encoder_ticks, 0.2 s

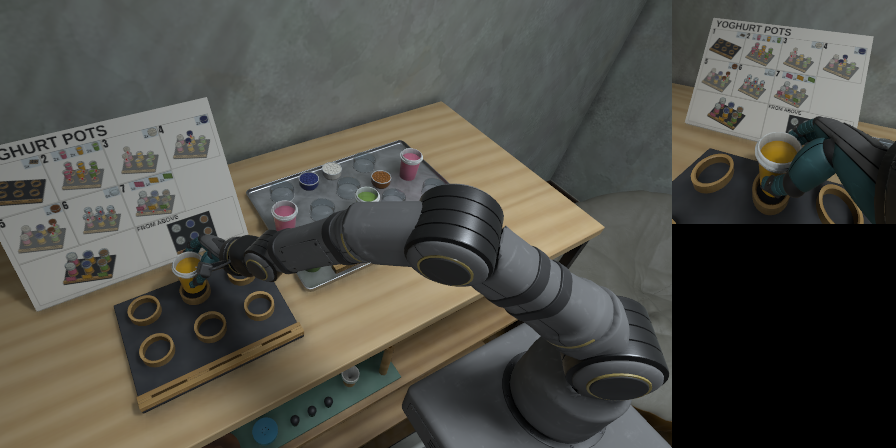R joints -52 50 -15 86 17 -9 48, 543 411 79, 14 60 -79, 99 -12 8, 42, tips 12 13 104, 18 68 105, 3 67 105. Torso joints 540. Base. Camera 6 435 738, 58 -36 -73, -48 -88 5
1459,2618,1873,3030,2241,1947,2597,42,12,13,104,18,68,105,3,67,105,540,0,0,2048

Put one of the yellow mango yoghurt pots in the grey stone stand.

1458,2637,1877,3026,2245,1938,2599,27,14,30,101,18,59,104,3,59,103,540,0,0,2048
